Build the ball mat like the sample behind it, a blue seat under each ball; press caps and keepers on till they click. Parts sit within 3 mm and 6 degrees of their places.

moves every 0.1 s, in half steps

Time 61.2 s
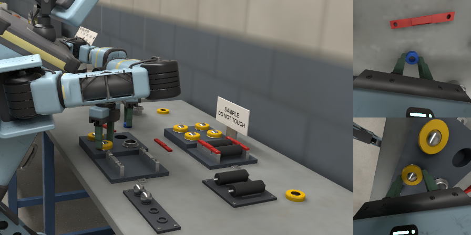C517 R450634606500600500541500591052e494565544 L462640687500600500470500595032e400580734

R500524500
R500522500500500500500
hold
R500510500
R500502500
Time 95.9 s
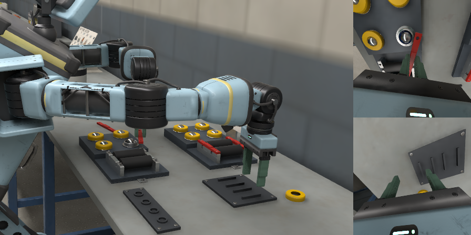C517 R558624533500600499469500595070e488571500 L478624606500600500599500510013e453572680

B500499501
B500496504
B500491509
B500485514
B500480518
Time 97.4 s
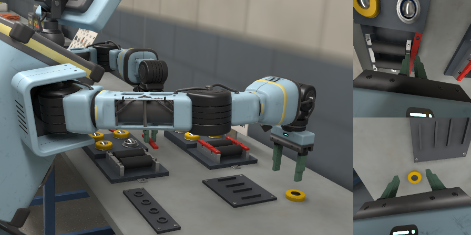C517 R582624544500600500446500584070e522571495 L486624595500600500594500535013e444572660

B501470528
B501473525
B500476522
B499481518
B499485513
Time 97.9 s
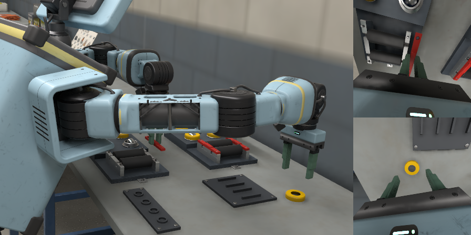C517 R590625549500600500438500579070e535571495 L491624591500600500590500544013e442572653

B500490509
B500495505
hold
hold
hold
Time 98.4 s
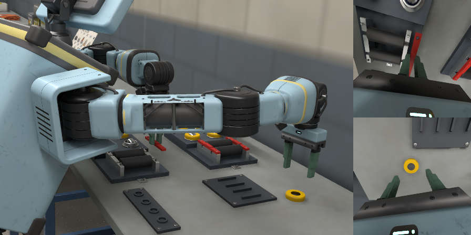C517 R591624550500600500437501578070e537571495 L491624591500600500589500545013e442572651

hold
hold
hold
hold
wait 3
R500520498 L490510492
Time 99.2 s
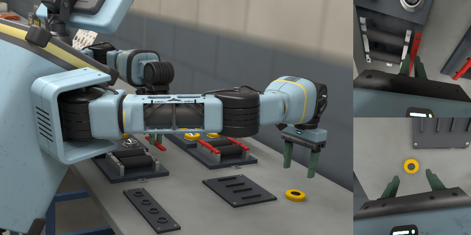C517 R591625550500600500437500578070e537571495 L491625591500600500589500545013e442572651

R498540498 L480518484500502500500
R499554496 L480520482
R499556496 L484518485500502500500
R500552498 L490518490
R500540500 L495516497
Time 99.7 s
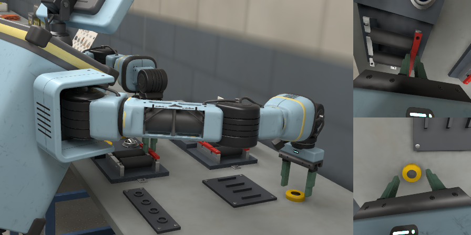C517 R591639550500600500437500578070e537577494 L487630587501600500590500543013e442575651

R500526500 L498512500
R500516500 L500508500
hold
L500502500
R500500500
R500500500500500500460
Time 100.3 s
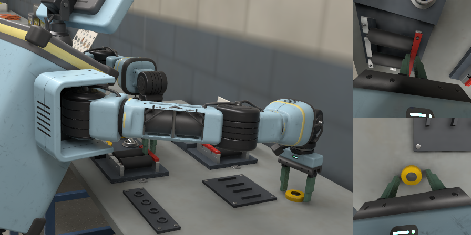C517 R591642550500600500437500578070e537579494 L487631587500600500590500543013e442576651

R500500500500500500460
R500500500500500500460
R500500500500500500460
R500500500500500500490
R500500500500500500490
R500500500500500500490
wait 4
L500508500
L500516500
L500522500
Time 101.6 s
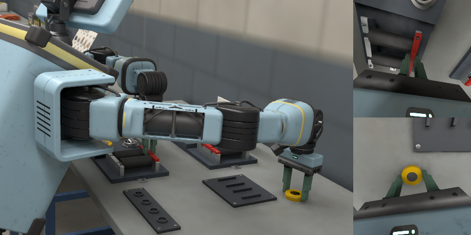C517 R591642550500600500437500578052e537579494 L487631587501600500590499543013e442576651

L500526500
L500526500
hold
L500518500
L500510500
L500504500500500502500
L500498500
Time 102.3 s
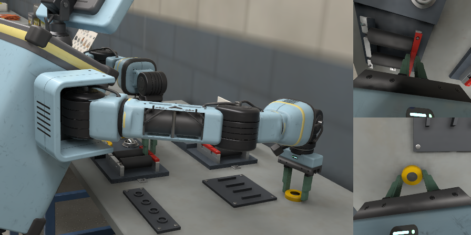C517 R591642550500600500437500578052e537579494 L487632587501600500590499543013e442577651

hold
hold
L500498500500500500513
hold
hold
hold
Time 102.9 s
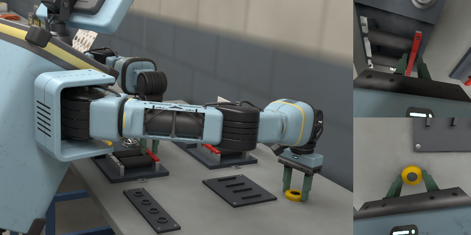C517 R591642550500600500437500578052e537579494 L487631587501600500590499543026e442577651

R500490500 L498490500
R500470500 L497470505
R489444506e499470494 L486462530500500502506e479474525
R469420519e498458490 L468466568500498502500e452476553
R444420535e497462486 L453476596500494500500e426486575
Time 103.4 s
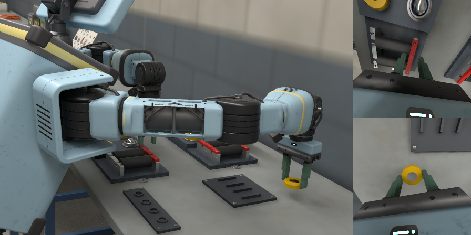C517 R588630551501600500437500578052e537573493 L483624594500600500590500544032e437572657

R418442548500500502500e497474488 L445488608500492500500e411498580
R402468556e499484494 L446496610500492500500e407502571
R398484559e499490504 L448498609500492500500e401502564
R396496559e501492514 L446500610500492502500
R394500560 L446502610500492502500
